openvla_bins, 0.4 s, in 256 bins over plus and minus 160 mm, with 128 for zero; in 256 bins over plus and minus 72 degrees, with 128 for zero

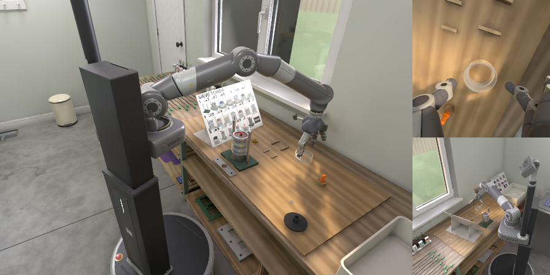R 502 49 1217, -1 85 53, 72 -36 59, 104, tips 0 -65 176, 30 124 157, 0 62 178, -30 124 157. Base. Camera 780, 0 -85 -53

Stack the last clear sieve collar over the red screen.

127 146 141 128 128 128 175 128 128 128 128 128 128 128 128 128 128 128 128 128 128 128
